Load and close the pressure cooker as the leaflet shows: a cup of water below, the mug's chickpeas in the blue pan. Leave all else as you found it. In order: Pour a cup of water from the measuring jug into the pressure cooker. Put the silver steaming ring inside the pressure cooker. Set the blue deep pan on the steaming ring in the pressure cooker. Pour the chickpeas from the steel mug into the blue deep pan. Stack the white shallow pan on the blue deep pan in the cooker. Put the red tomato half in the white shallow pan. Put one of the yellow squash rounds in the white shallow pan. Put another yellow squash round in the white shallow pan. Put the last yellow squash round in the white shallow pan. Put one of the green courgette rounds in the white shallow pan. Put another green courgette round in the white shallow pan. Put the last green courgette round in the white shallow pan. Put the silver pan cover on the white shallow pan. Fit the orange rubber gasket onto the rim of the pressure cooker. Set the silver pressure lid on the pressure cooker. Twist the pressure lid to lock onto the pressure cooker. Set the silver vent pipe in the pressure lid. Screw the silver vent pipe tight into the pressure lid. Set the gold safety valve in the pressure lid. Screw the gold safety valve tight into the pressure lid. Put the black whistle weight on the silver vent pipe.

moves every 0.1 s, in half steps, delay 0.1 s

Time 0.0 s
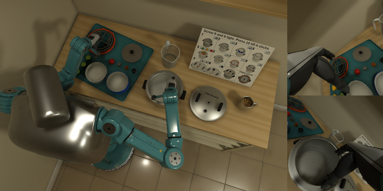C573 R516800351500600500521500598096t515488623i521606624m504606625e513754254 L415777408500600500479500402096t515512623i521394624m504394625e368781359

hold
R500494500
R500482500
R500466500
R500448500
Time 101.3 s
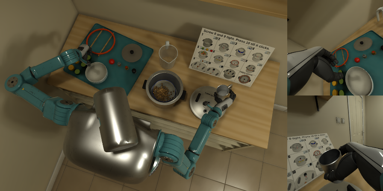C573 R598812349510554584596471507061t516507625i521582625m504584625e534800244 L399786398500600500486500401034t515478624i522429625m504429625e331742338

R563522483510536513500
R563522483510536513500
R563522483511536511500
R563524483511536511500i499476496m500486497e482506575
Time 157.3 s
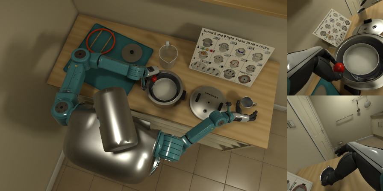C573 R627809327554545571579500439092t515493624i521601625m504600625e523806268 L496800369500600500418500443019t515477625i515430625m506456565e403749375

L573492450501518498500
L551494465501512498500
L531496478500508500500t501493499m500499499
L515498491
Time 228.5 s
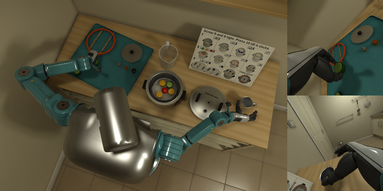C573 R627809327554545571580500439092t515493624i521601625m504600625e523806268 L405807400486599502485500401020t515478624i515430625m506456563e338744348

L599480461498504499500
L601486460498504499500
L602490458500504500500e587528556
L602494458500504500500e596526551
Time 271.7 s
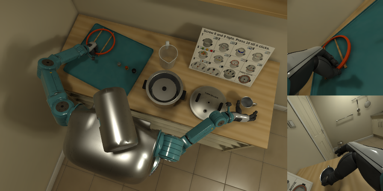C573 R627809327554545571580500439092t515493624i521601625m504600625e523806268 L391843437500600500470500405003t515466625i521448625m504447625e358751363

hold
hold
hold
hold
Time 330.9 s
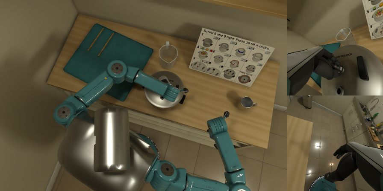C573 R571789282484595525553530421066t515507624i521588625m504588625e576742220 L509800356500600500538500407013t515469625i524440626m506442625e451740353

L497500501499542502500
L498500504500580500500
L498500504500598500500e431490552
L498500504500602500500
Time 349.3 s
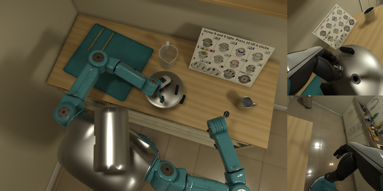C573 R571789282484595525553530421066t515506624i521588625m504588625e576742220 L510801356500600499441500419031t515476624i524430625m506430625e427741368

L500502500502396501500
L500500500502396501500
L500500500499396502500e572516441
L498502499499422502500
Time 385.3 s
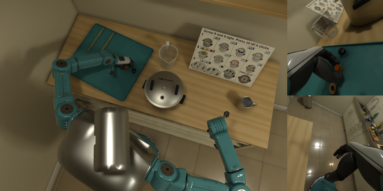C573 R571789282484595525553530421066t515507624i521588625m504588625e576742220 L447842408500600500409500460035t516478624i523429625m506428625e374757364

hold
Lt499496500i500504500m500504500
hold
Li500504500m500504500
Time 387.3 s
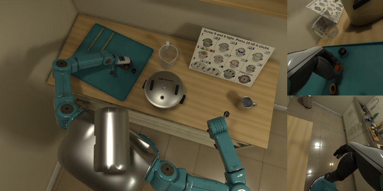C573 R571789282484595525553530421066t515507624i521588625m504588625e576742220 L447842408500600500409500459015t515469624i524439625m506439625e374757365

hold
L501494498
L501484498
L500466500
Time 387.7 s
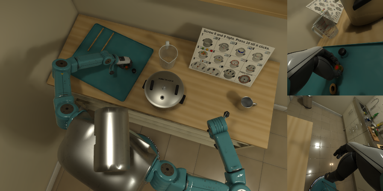C573 R571789282484595525553530421066t515507624i521588625m504588625e576742220 L448841407500600500409500460015t515469624i524439625m506440625e374756365

L499444502
L500422500t502491498
L503404499
L508398490500496500500
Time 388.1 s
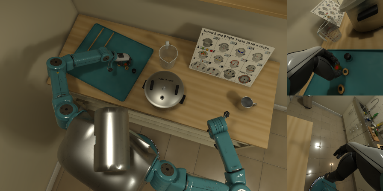C573 R571789282484595525553530421066t515507624i521588625m504588625e576742220 L447828407500600500409500460015t515469624i524439625m506440625e370751365

L519400480500492500500e480456501
L532410464499488502500t501488497
L545422449499482502500t501487496i499507498m499505497
L555434440500478500500t501485496i499508498m499506497
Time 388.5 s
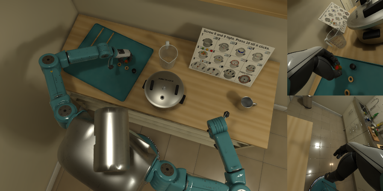C573 R571789282484595525553530421066t515507624i521588625m504588625e576742220 L454806400499600500413499452015t515469624i524439625m506441625e366742365

L560442434500476500500
L564452429498474499500i498509497
L567460428498472499500
L568470424498472499500e574500524
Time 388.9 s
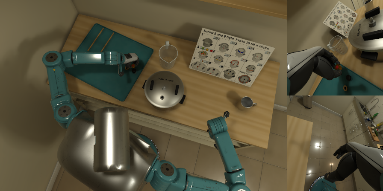C573 R571789282484595525553530421066t515507624i521588625m504588625e576742220 L465796388499600500421500438014t515468624i524439626m506441624e372741367

L569480422500472500500e590502524
L570488421500472500500e603510519
L572492421500472500500e615514511
L572492421500470500500e625510502
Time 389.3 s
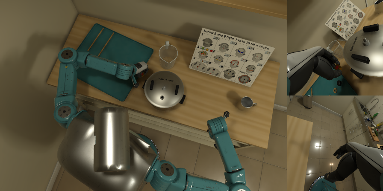C573 R571789282484595525553530421066t515507624i521588625m504588625e576742220 L480792371499600500435500424014t515469624i524439625m506441624e390742372

L570490421500470500500
L570486421500472500500
L569484422500472500500
L565484427500474500500e615490463
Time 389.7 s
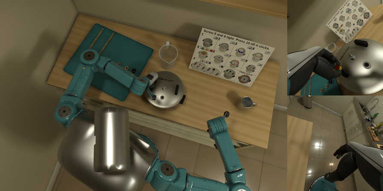C573 R571789282484595525553530421066t515507624i521588625m504588625e576742220 L495790355499600500453500412014t515469624i524439625m506441624e416744371

L557486435500478500500e600468463
L544488451501482498500e573460470
L528492468500488500500e546472478
L513494484500494500500e525482487
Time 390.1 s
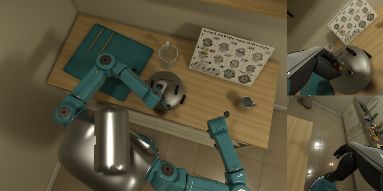C573 R571789281484595525553530421066t515506624i521588625m504588625e576742220 L506787342499600500468500405014t515469624i524439625m506441624e440738362

L505498493
hold
hold
hold
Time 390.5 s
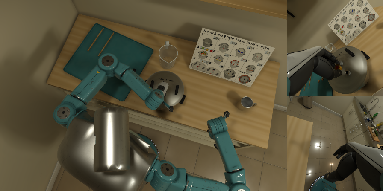C573 R571789282484595525553530421066t515507624i521588625m504588625e576742220 L507787341500600500469500405014t515469624i524439625m506441624e441737361

hold
L500508500e500498500
L499518502e500496500
L499530502498498499500i498510497m501505499e497494503
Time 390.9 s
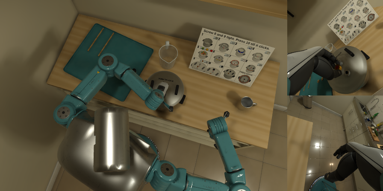C573 R571789282484595525553530421066t515507624i521588625m504588625e576742220 L507788341500600500469500405014t515469624i524439625m506441624e441737361

L497540501e497504501
L497542501
L499538502
L500528500
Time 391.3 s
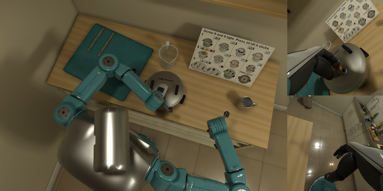C573 R571789282484595525553530421066t515507624i521588625m504588625e576742220 L506796341500600499470499405014t515469624i524439626m507441625e441738361

L500518500
Lt501490497i499508497m500503498
L500502500
L500500500
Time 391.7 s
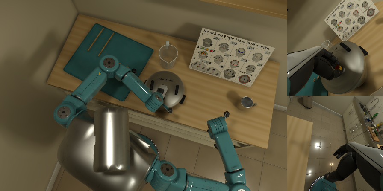C573 R571789282484595525553530421066t515507624i521588625m504588625e576742220 L506799341500600499470499405014t515469624i524439625m507441625e441741361

Li498507498
hold
L500502500
hold
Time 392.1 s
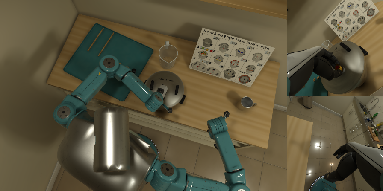C573 R571789282484595525553530421066t515507624i521588625m504588625e576742220 L506799341500600500470500405015t515469624i524439626m507441625e441741361

L500504500
L500504500
L500504500
L500506500
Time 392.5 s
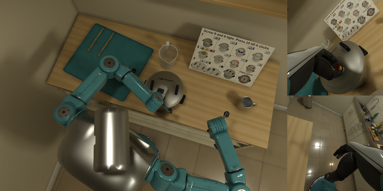C573 R571789282484595525553530421066t515507624i521588625m504588625e576742220 L506800341500600500470500405015t515469624i524439626m507441625e441741361

L500508500
L500508500t502489497
L500500500t502486496i498509497m499504499
hold
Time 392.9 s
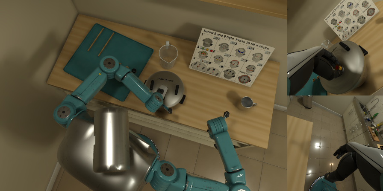C573 R571789281484595525553530421066t515507624i521588625m504588625e576742220 L506801341500600500470500405014t515469624i524439625m507441625e440742361

hold
hold
hold
hold
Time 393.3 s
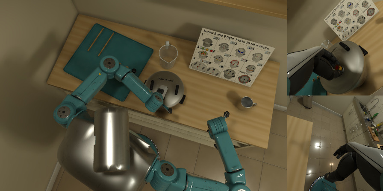C573 R571789281484595525553530421066t515507624i521588625m504588625e576742220 L506801341500600500470500405014t515469624i524439625m506441625e440742361

hold
L499500502500508500500
L499500502500542500500t502485496
L501500503500578500500
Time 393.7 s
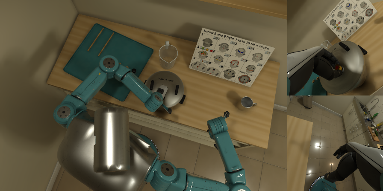C573 R571789281484595525553530421066t515507624i521588625m504588625e576742220 L506801341500600500464500407014t515469624i524439625m506442625e440742361

L499500502500598500500t502485495e427472539
L499502502500604500500i498510497
L499502502500604500500e429468529
L499502502500602500500
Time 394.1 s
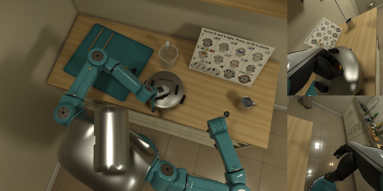C573 R571789282484595525553530421066t515507624i521588625m504588625e576742220 L506801342499600500412500452014t516469624i524439626m506441625e427737368

L499502502498590499500e468460510
L500502500498576499500e490454502
L499502502500568500500
L499502502500564500500
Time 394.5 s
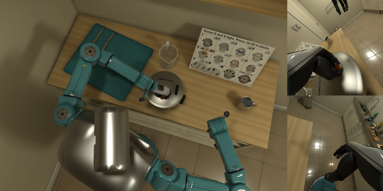C573 R571789281484595525553530421066t515507624i521588625m504588625e576742220 L507801342500600500401500512014t516468624i524438626m506441625e419728371

L499502502500560500500
L499502502499560502500t500486496i498512496e497560501
L500500500499570502500e507594494
L499502502499584502500
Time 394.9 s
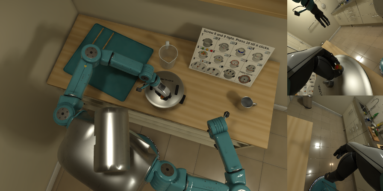C573 R571789281484595525553530421066t515507624i521588625m504588625e576742220 L507801342500600500416500554014t516468624i524438626m506441625e420731371

L499502502500596500500
L499502502500602500500
L499502502502604501500
L499502502502604501500
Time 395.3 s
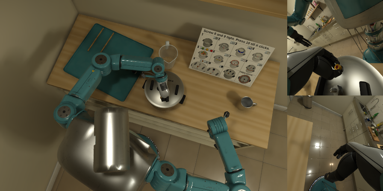C573 R571789281484595525553530421066t515507624i521588625m504588625e576742220 L507801342500600499469501595014t515468624i524438626m506440625e430744366

L497502501502584501500
L497500501502544501500
L497500501502514501500
hold
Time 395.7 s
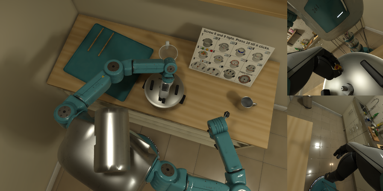C573 R571789281484595525553530421066t515507624i521588625m504588625e576742220 L507801341500600499517500598014t515468624i524438626m506440625e446744356

hold
L499498502
L498494504
hold
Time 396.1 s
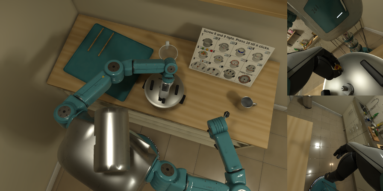C573 R571789281484595525553530421066t515507624i521588625m504588625e576742220 L507801341500600500518500598014t514468624i524439626m506440625e446744356

Lt502487496m501506498
hold
hold
hold
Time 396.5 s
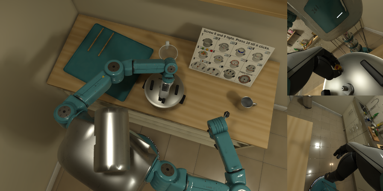C573 R571789281484595525553530421066t515507624i521588625m504588625e576742220 L507801341500600500518500598014t514468624i524438626m507440626e447744356

L497500503t501493498i499506498m500503498
L495502502500492500500t500499500i499500500m499500500
L493502501500456500500t500501500i500499500m500499500e455500535
L495502502502420501500t500501500i500498500m500498500
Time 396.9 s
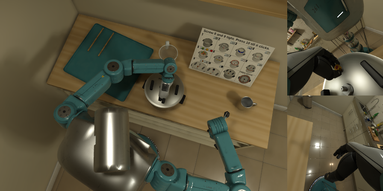C573 R571789281484595525553530421066t515507624i521588625m504588625e576742220 L507801341500600500513500599016t513469624i524438626m506439626e446744356

L496502500500400500500t501502500i500498500m500498500
L498502499501394498500t501503500i500497500m500498500e404492549
L501500498499396497500t501506500i500494500m500494499
L501498498499400497500t501504500m500494499e434454529
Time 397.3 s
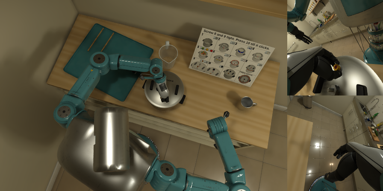C573 R571789282484595525553530421066t515507624i521588625m504588625e576742220 L506801342499600502438498579024t514473624i524434626m506434626e424743369

L502496496497412497500
L500496496497426497500i500499500m500499500e481442509
L500500496498434499500m500501500
L501500498498434499500e500464500
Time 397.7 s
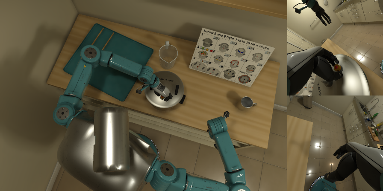C573 R571789281484595525553530421066t515507624i521588625m504588625e576742220 L506801341500600501407499538030t515475624i524431626m506430625e419734371

L502500496498432499500m500501500
L501498498498430499500
L503500499498420499500
L506498502501408498500e538534487
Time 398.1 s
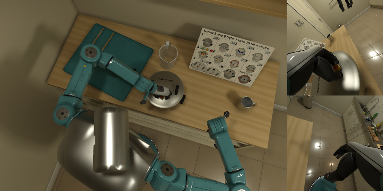C573 R571789282484595525553530421066t515507624i521588625m504588625e576742220 L506801341499600500401499489030t515475624i524431626m506431625e420731371

L506498502501400498500
L504498502501396498500e573524470
L502500501500396500500
L502500501500398500500
